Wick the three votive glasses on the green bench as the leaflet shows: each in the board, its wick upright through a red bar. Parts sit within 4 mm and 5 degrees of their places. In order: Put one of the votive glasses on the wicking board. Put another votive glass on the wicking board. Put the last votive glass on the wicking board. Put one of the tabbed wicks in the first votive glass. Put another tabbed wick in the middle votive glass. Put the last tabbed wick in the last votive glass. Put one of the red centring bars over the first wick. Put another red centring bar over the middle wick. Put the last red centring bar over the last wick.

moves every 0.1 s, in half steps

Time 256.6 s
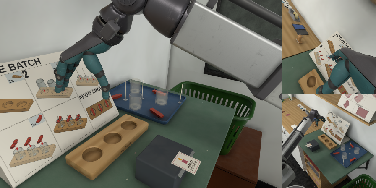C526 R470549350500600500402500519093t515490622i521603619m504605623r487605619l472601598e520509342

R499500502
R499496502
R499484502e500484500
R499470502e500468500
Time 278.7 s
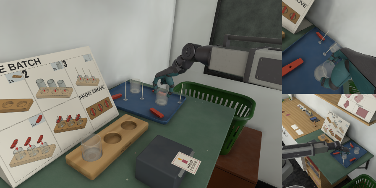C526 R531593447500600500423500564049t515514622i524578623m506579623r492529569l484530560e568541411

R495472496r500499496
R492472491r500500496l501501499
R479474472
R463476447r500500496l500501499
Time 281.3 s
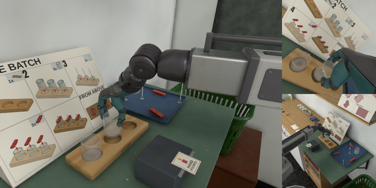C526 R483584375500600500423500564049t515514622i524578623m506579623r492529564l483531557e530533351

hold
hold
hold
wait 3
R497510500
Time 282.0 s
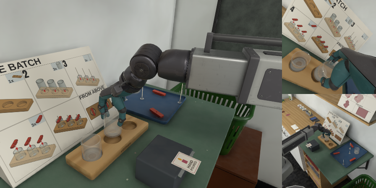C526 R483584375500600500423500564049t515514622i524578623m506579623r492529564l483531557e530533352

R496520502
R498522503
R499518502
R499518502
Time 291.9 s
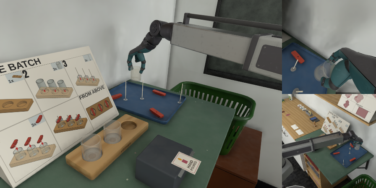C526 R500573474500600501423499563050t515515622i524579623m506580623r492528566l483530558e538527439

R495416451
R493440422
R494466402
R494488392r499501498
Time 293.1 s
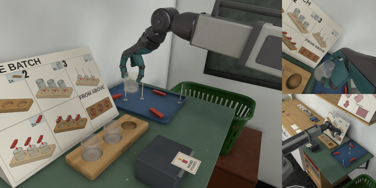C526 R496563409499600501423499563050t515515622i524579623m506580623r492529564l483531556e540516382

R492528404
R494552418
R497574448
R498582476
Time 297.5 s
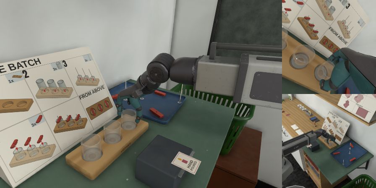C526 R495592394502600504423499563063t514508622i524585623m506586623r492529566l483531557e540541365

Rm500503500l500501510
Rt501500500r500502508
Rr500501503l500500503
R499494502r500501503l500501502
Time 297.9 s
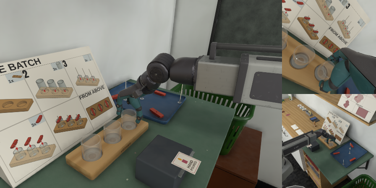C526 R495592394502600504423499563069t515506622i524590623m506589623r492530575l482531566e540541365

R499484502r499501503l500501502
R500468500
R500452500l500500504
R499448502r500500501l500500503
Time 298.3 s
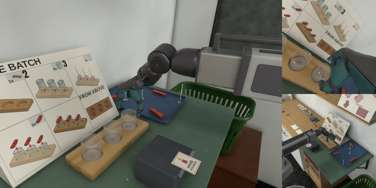C526 R495584394502600504423499563069t515506622i524590623m506589623r491531578l482532569e540535365

R499462502
R497478500
hold
R499498502
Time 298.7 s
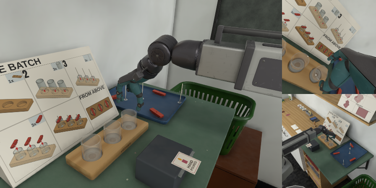C526 R495580394502600504423499563069t515506622i524590623m506589623r491531579l482532570e540531365

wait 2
Rt500499500
Rt500496500i498504499m499489499
Rt500491501i495509498m499470490
Rt500487500i494512496m500457476
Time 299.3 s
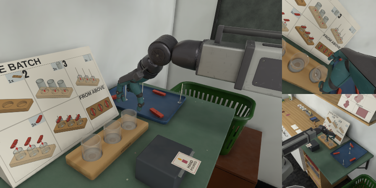C526 R495580394502600504423499563069t515501623i522594622m505576621r491531579l482532570e540530365

Rt500489500i494510497m501461469
Rt500493499m502478476
Ri498502499
Rm500497494
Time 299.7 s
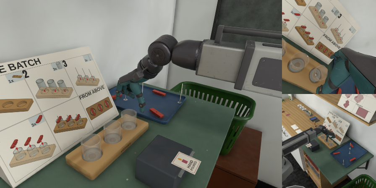C526 R495580394502600504423499563065t515490622i516603619m506538590r491531579l482532570e540530365

hold
R498496503t500503500i500497501
R497486510503500502500t500507500i500494502
R497482528504500505500t500510500i500491503
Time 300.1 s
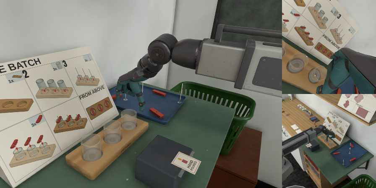C526 R495579395501600505423498563060t515493622i516601619m506536587r491531579l482532570e540530366

R495482549505500506500t500511500i500491502
R492486564505500506500t500511500i500491502
R491490568504500505500t500511500i500491502
R493494570504502505500t499510500i499492501
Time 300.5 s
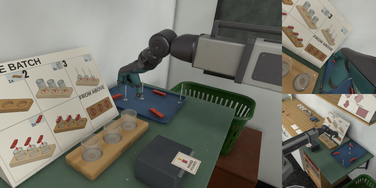C526 R494575407496600507423493563041t515507622i516589622m506536587r491531579l482532570e540528375

R493496570505502504500t499507500i499492501
R491498568505500504500t500506500i499491500
R493498570504500505500i500490500
R493498570504500505500t500505500i500490500
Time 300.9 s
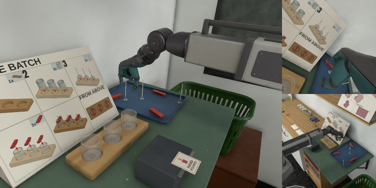C526 R492575423493599510423489563027t515516622i515578623m506536587r491531579l482532570e539529387

R493500570t500505500i500490500
R493500570503500502500t500507500i500489500
R491500568505500504500t500507500i501489499
R491500568505500506500t501507500i501495500
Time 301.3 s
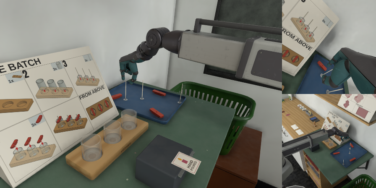C526 R490574438491599512424485563013t515523622i515564623m506536587r491531579l482532570e537529400

R491500568t500508500i501495500
R494500561502502504500t500510500
R495500544503502502500t500503500i500498500
R497500528503500502500t501511496i502487496m500499498r500499497l501500499
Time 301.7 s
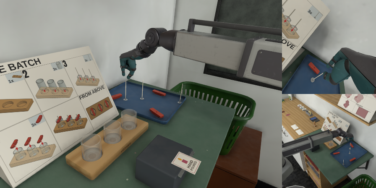C526 R489575450488598514424482563001t515532622i516560622m506536587r491531579l482532570e536530411

Rt500502500i500499500m500501500r500500499l500500501
Rt500503500m500501500
Rt501509497i501494498m500500499r500500498l501500500
Rt500499500i500502500m500500501r500500499l500501501
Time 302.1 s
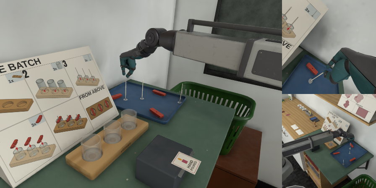C526 R489574452488598515424481563000t516538621i517556621m506537586r491531578l482532570e536531412

Rt499499501i499503501m500500501r500499500
Rt499497502m500500501r500500501
hold
Rr500500499
Rr500500499
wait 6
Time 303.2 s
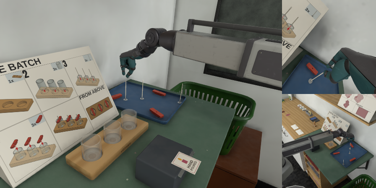C526 R489574452488598515424481563000t515537622i516559622m506536587r491531578l481533570e536531412

Rt499490500m500499504
Rm500501507
Rm500502507
Rm500502507
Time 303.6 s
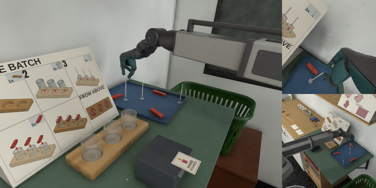C526 R489574452488598515424481563006t514527622i516559622m506537594r491531578l481533570e536531412

Rm499502506
Rm499502506
Rm500502506
Rm500502506
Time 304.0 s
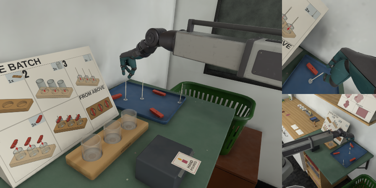C526 R489574452488598515424481563008t514527622i516559622m506540602r491531578l481533570e536531412

Rm500502505
Rm500502505
Rm500502505
Rm499503505
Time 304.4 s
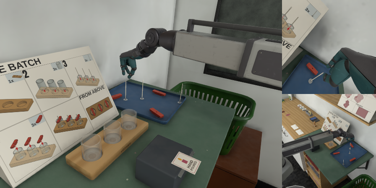C526 R489574452488598515424481563009t514527622i516559622m505543609r491531578l481533570e536531412

Rm499503505
Rm499503505
Rm500503505
Rm500504505
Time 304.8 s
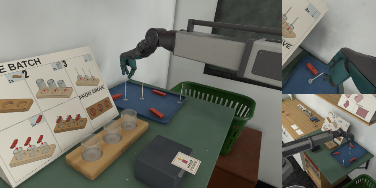C526 R489574452488598515424481563011t514527622i516559622m504547615r491532578l481533570e536531412

Rm500504505
Rm500504504
Rm500505504
R498502499m500502502
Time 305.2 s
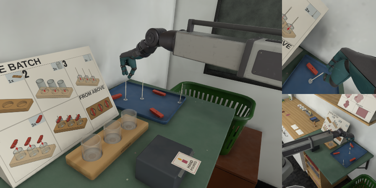C526 R489575452488598515424481563014t514527622i516559622m504552620r491532578l481533570e536531412

R497514500m500502501
R494528501m500501501
R494538501
R497540500m500501501
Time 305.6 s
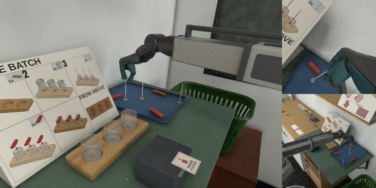C526 R488580452488598515424481563014t514527622i516559622m504552621r491532578l481533570e535535412

R501532498
R502524497
R502512497
hold
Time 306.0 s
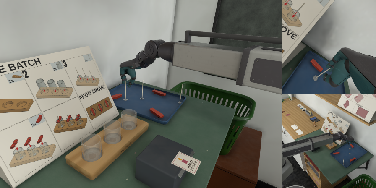C526 R489585451488598515424481563014t514527622i516559622m504553622r491532578l481533570e536540412

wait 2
Rt500504501
Rt500507500
Rt501508499
Rt501509498
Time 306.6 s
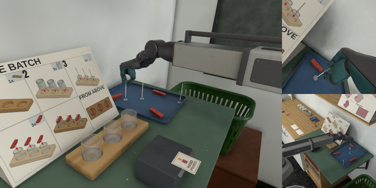C526 R489585451488598515424481563009t514533622i516559622m504553622r491532578l481533570e536539412

Rt501509498
Rt501508499
Rt501507499
Rt502507498
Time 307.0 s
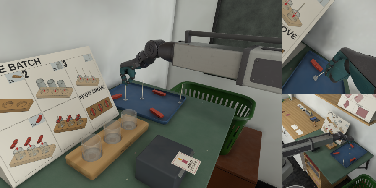C526 R489585451488598515424481563000t516542620i516559622m504553622r491532578l481533570e536539412

hold
Rt501505498
Rt501506498
Rt501507498
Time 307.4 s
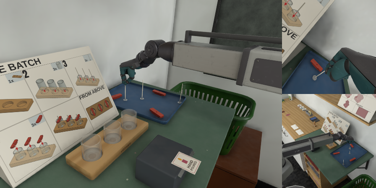C526 R489585451488598515424481563000t517547619i516559622m504553622r491532578l481533570e536539412

R497498500t500507498
R497486500t500505499
R500470500t499501500
R500446500t498498500m499499499
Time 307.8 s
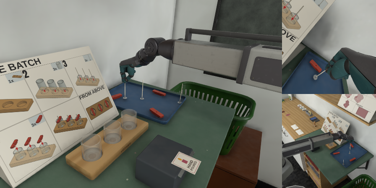C526 R489582452488598515424481563000t518550619i516560622m504554622r491532578l481533570e536537412

R498426499
R498418493
R496424485t499499499m501500500
R490450457m501500501
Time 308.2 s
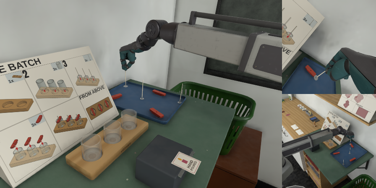C526 R489565450488598515424481563000t516547619i516559622m503553621r491532578l481533570e536523410

R484478428t499499500
R481494406
R478498393t499501500
R476500389t500503500m501500499
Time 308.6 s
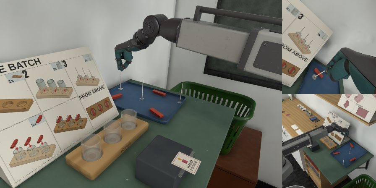C526 R485562431488598515424481563000t516546619i516559622m504553622r491532578l481533570e534521393

R476502389
R478502390
R478500390
R478500390
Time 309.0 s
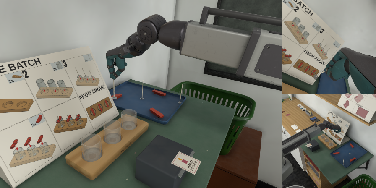C526 R481562407488598515424481563000t517548619i516559622m505554622r491532578l481533570e531521372

R478502390
R478502390
R478500390
R478500390
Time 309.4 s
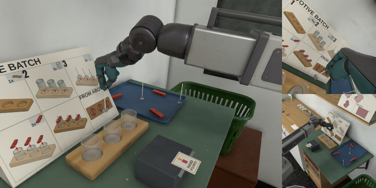C526 R476562383488598515424481563000t517548619i516559622m505554622r491532578l481533570e529521352

R478502393
R479502399
R481502408
R486504432
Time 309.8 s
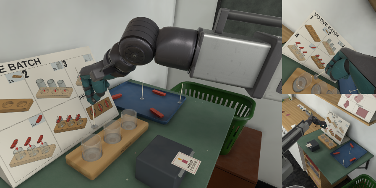C526 R472563361488598515424481563000t517548619i516559622m505554622r491532578l481533570e526521334

R490508460
R495506484
hold
hold
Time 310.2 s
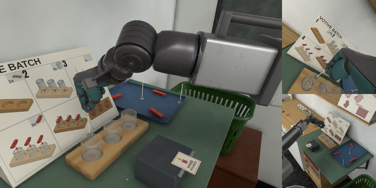C526 R471564355488598515424481563000t517548619i516559622m505554622r491532578l481533570e525522329

hold
hold
R499502502
hold
hold
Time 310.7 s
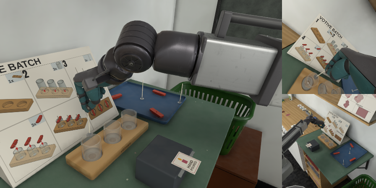C526 R471564355488598515424481562000t517548619i516559622m505554622r491532578l481533570e525522329

hold
R499510502
R500522500
R502538501
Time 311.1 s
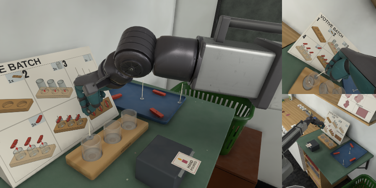C526 R471567355488598515424481562000t517548619i516559622m505554622r491532578l481533570e525524329

R502548501
R500554500
R501552498498500499500
R500542500
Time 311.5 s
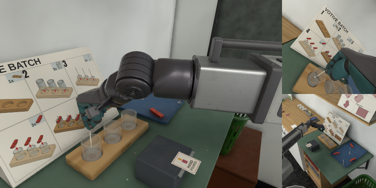C526 R471578355488598514424482563000t517548619i516559622m505554622r491532578l481533570e525533329

R502530501
R500520503
R499516502
hold
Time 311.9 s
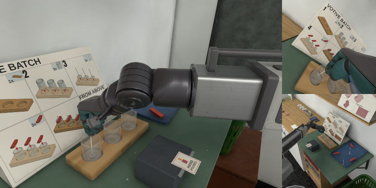C526 R472582355488598514424482563000t517548619i516559622m505554622r491532578l481533570e525537329

hold
hold
Rt499493501i501499500m499499500
Rt500492502m499498500
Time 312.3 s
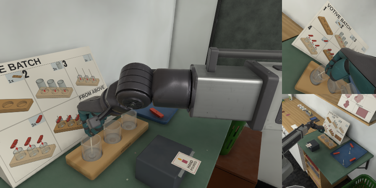C526 R472582355488598514424482563000t516545620i517559622m504554622r491532578l481533570e525537329

Rt500490503i501498500m499497500
Rt499491502i501499500m500499500
Rt498493501i501500500m500501500
Rt498494500i501501500
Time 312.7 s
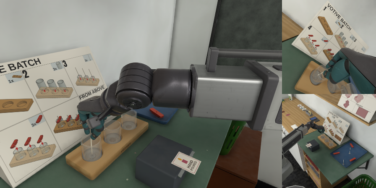C526 R472582355488598514424482563006t515534622i518558622m504553622r491532578l481533570e525537329

Rt498493500
Rt499493500i501501500
hold
hold
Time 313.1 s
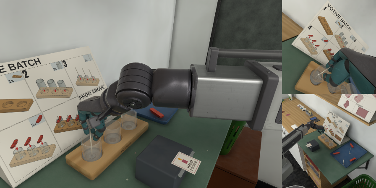C526 R472582355488598514424482563014t514527622i519559622m504553622r491532578l481533570e525537329

Ri501498500
hold
hold
R498496503i501501501
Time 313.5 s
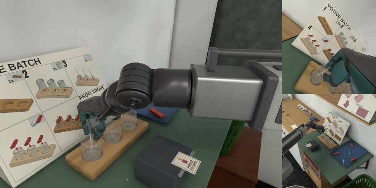C526 R471582355488598514424482563014t514527622i520557622m504553622r491532578l481533570e525537329

R496488505
R496476505
R498466503
R499468502
